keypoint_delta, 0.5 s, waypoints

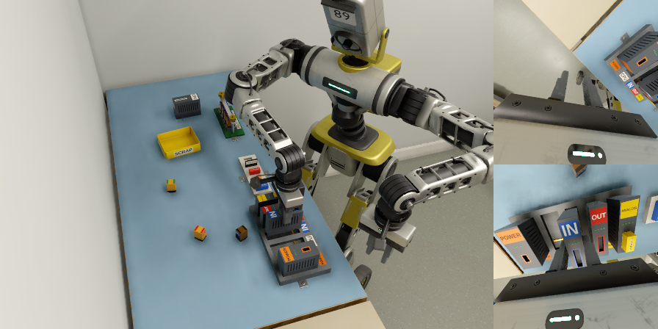R 106 932 799, 0 100 0, -29 0 96, 28. L 312 860 618, 0 100 0, -76 0 65, 29. Base. Camera 1883, 0 68 73, 100 0 0

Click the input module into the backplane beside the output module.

R499511501492500525509500473 L500500500 B500500500
